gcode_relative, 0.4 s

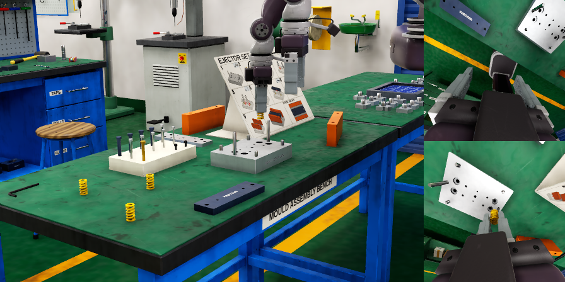R 507 -63 145, 1 0 -100, 35 -94 0, 19. L 366 194 253, 0 0 -100, 0 -100 0, 94. Base. Camera 128 1635 487, 29 -93 -25, -96 -29 -2

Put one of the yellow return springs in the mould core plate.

T1 G91 G1 X0.4 Y0.6 Z-16.5 A-0.3 B0.2 C0.5 S0.1
